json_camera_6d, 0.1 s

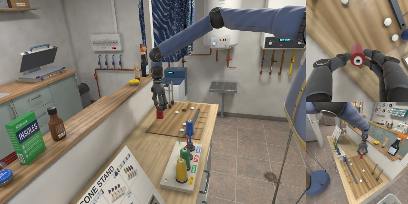R 44 36 1442, 8 91 40, 50 31 -81, 33, tips 0 -28 177, 15 27 178, -15 28 178. Base. Camera 1600, -7 -92 -39
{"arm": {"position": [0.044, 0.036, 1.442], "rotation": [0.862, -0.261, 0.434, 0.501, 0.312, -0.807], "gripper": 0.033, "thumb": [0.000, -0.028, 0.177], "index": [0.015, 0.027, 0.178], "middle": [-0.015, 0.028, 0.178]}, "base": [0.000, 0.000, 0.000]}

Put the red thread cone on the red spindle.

{"arm": {"position": [0.060, 0.032, 1.380], "rotation": [0.849, -0.269, 0.455, 0.523, 0.296, -0.800], "gripper": 0.019, "thumb": [0.000, -0.021, 0.174], "index": [0.015, 0.023, 0.176], "middle": [-0.015, 0.021, 0.177]}, "base": [0.000, 0.000, 0.000]}
